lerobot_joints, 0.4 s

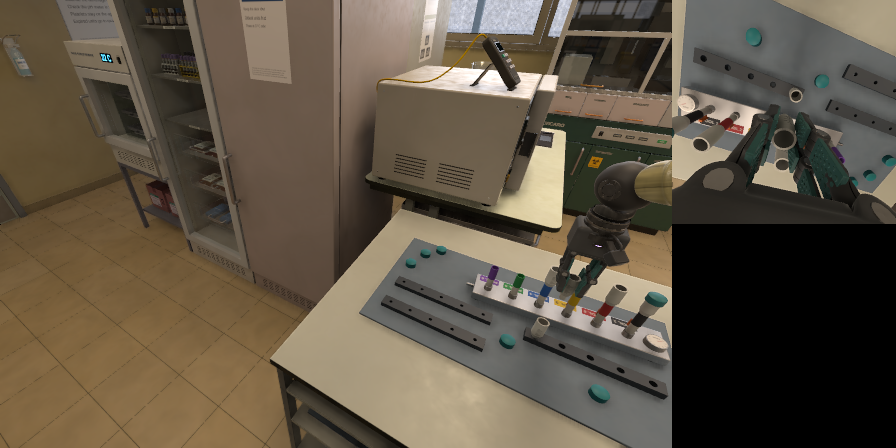R joints 148 46 15 106 -58 -59 48, 694 -433 187, 0 -1 -100, 37 93 0, 22. Torso joints 655. Base. Camera 138 10 672, 82 11 -56, 13 -99 0
{"j1.pos": 147.6, "j2.pos": 45.7, "j3.pos": 15.1, "j4.pos": 106.1, "j5.pos": -57.6, "j6.pos": -59.4, "j7.pos": 48.0, "grip.pos": 20, "t1.pos": 655.0, "forward.pos": 0.0, "left.pos": 0.0, "turn_left.pos": 0.0}

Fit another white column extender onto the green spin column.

{"j1.pos": 141.6, "j2.pos": 39.8, "j3.pos": 21.8, "j4.pos": 96.6, "j5.pos": -51.9, "j6.pos": -62.8, "j7.pos": 45.9, "grip.pos": 11, "t1.pos": 654.8, "forward.pos": 0.0, "left.pos": 0.0, "turn_left.pos": 0.0}
